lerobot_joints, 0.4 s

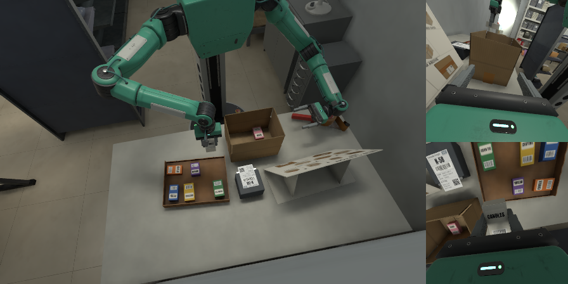R joints 94 46 -109 106 -95 73 73, 567 -231 229, 4 -1 -100, -22 -98 0, 46. L joints 24 41 -31 68 -47 89 -98, 552 271 148, -12 -99 -8, -99 11 6, 100. Torso joints 731. Base. Camera 1055 -326 1066, -50 11 -86, 33 94 -7
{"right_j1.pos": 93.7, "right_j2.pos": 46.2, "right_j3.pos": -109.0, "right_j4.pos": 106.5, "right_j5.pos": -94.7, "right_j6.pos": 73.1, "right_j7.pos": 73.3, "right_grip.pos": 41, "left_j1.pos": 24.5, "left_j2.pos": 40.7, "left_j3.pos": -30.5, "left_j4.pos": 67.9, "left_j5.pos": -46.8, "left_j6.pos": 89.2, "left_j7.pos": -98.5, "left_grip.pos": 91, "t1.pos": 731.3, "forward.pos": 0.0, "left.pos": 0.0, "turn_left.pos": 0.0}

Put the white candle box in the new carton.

{"right_j1.pos": 98.5, "right_j2.pos": 37.6, "right_j3.pos": -106.2, "right_j4.pos": 112.4, "right_j5.pos": -90.1, "right_j6.pos": 77.1, "right_j7.pos": 85.4, "right_grip.pos": 36, "left_j1.pos": 24.5, "left_j2.pos": 41.0, "left_j3.pos": -30.4, "left_j4.pos": 68.5, "left_j5.pos": -46.7, "left_j6.pos": 89.0, "left_j7.pos": -98.0, "left_grip.pos": 91, "t1.pos": 727.6, "forward.pos": 0.1, "left.pos": 0.1, "turn_left.pos": 0.0}
